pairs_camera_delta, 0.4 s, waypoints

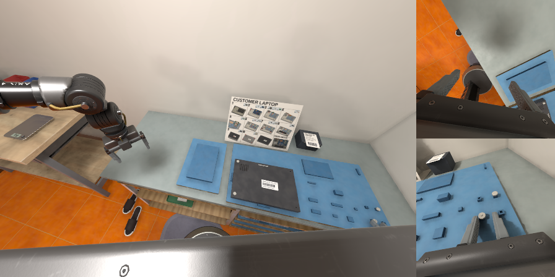R 779 395 633, 21 -32 92, 97 18 -16, 30. L -317 60 589, 1 63 78, 82 -45 36, 110. Base. Camera 1594, 0 -63 -78

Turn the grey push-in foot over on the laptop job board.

R: position x=-4 y=-4 z=+4 rotation rx=+4.6 ry=+0.2 rz=-1.4 grip=-1 | L: rotation rx=+0.0 ry=+0.0 rz=+0.1 | base forward=+0 left=+0 turn_left=+0.0
